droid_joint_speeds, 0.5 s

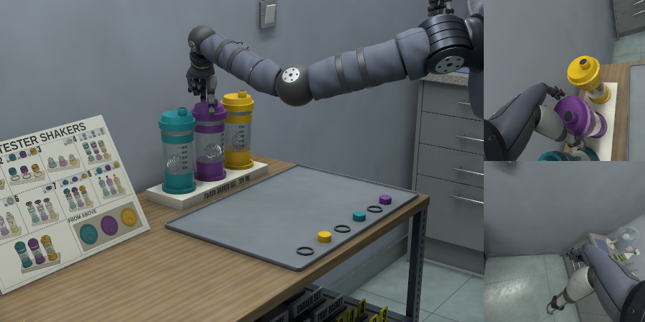R joints 101 19 -71 88 -116 98 -117, 590 -31 449, 0 0 -100, 100 0 0, 96, tips 15 -12 123, 21 106 124, 4 106 125, -13 107 122, -28 104 102. L joints 44 61 -5 52 69 -77 -39, 545 657 231, -1 0 -100, -99 13 1, 96, tips 23 10 124, 22 -103 125, 5 -102 125, -9 -42 56, -22 -42 51. Torso joints 779. Base. Camera -1439 1007 738, 93 -21 -31, -22 -98 0

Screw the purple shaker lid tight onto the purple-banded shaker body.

[0.00, 0.00, 0.00, -0.01, 0.00, 0.00, 0.00, 0.00, 0.000, 0.000, 0.000, 0.000, 0.000, 0.000, 0.000, 0.000, 0.000, 0.000, 0.000, 0.000, 0.000, 0.000, 0.000, -0.27, 0.01, -0.11, 0.69, -1.09, -0.07, 2.38, 0.00, -0.015, 0.005, 0.000, 0.004, -0.004, -0.002, 0.002, -0.007, 0.000, 0.001, 0.001, 0.017, -0.001, 0.002, 0.007, 0.000, 0.000, 0.000, 0.000]
